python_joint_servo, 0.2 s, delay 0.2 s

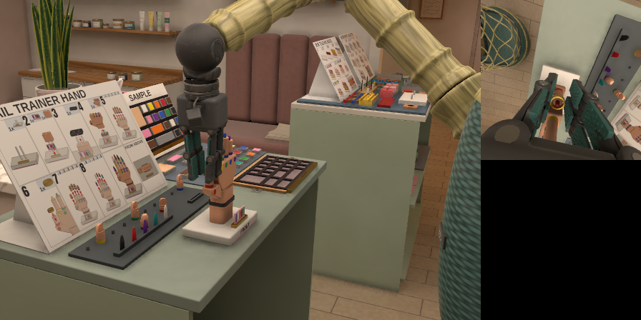R joints 135 23 57 108 -53 -75 -13, 642 -11 159, -2 -7 -100, 98 -19 0, 23. Torso joints 508. Camera 367 899 481, 21 -93 -30, -97 -23 2
arm.servo_j([2.361, 0.410, 1.001, 1.883, -0.930, -1.304, -0.235])
arm.gripper.move(0.023)
torso.move(0.508)

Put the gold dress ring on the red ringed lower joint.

arm.servo_j([2.354, 0.450, 1.009, 1.906, -0.934, -1.247, -0.240])
arm.gripper.move(0.000)
